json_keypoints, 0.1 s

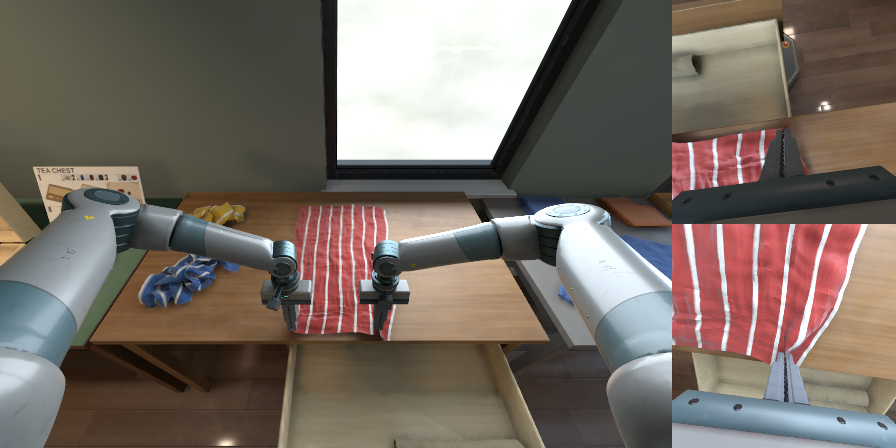R 452 -126 837, -21 0 -98, 0 -100 0, 2. L 451 130 837, -21 0 -98, 0 100 0, 3. Base. Head 0 45. Camera 138 0 1580, 70 0 -71, 0 -100 0
{"right": {"points": [477.3, -125.9, 954.2, 452.5, -114.8, 836.8, 452.5, -137.2, 836.8]}, "left": {"points": [476.0, 130.1, 954.3, 450.7, 141.5, 837.0, 450.8, 118.8, 837.0]}, "base": [0.0, 0.0, 0.000], "head": [0.001, 0.787]}

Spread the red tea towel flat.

{"right": {"points": [475.2, -125.9, 952.7, 451.9, -116.0, 835.0, 451.9, -136.0, 835.0]}, "left": {"points": [474.6, 130.1, 952.8, 450.8, 142.2, 835.2, 450.9, 118.1, 835.2]}, "base": [-0.1, 0.0, 0.000], "head": [0.001, 0.784]}
